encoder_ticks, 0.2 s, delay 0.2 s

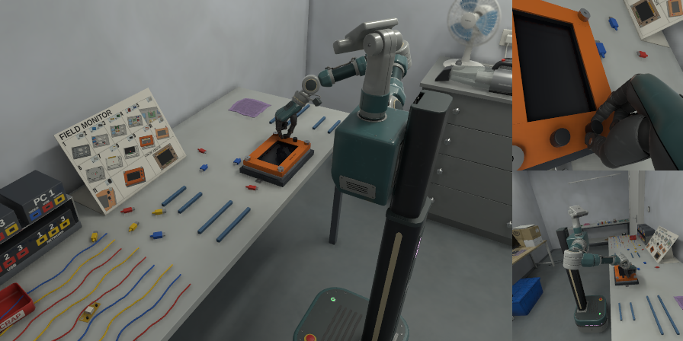R joints -32 105 16 116 113 -36 -30, 450 -267 868, 0 0 -100, 65 76 0, 0, tips 15 38 123, 15 62 125, 6 44 70, -10 40 62, -21 40 56. Torso joints 604. Base. Camera -234 1048 1715, 44 -70 -57, -85 -52 -2
1683,3246,2236,3367,3338,1639,1704,0,15,38,123,15,62,125,6,44,70,-10,40,62,-21,40,56,604,0,0,2048

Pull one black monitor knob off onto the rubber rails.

1688,3224,2234,3369,3335,1645,1692,0,22,80,96,27,14,91,6,44,65,-9,40,57,-21,40,52,604,0,0,2048
